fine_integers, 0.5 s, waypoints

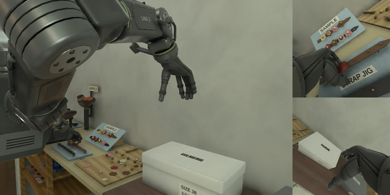R 372 -372 419, 0 0 -100, 100 0 0, 81, tips 13 -10 103, 18 89 104, 3 90 105, -11 90 102, -24 88 86. L 475 468 26, 2 -13 -99, -100 -7 -1, 16, tips 14 -19 90, 14 -59 91, 5 -36 61, -8 -34 54, -18 -33 49. Base. Camera -104 -767 494, 68 72 -13, 73 -68 2
37211,-37162,41902,-22204,-22199,12,8060,1254,-1036,10329,1775,8899,10427,331,8962,10528,-1054,8990,10218,-2367,8784,8576,47454,46772,2634,22310,-20897,1499,1616,1384,-1880,9047,1404,-5862,9143,508,-3649,6098,-834,-3428,5441,-1752,-3255,4946,0,0,0

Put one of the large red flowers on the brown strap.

37219,-37149,41900,-22203,-22199,32,8060,1252,-1034,10329,1776,8898,10428,330,8961,10529,-1056,8989,10218,-2367,8783,8577,47451,46769,2602,22305,-20895,1490,2097,1384,-1480,9048,1398,-6229,9157,511,-3653,6044,-841,-3435,5438,-1720,-3247,4950,-5,21,3
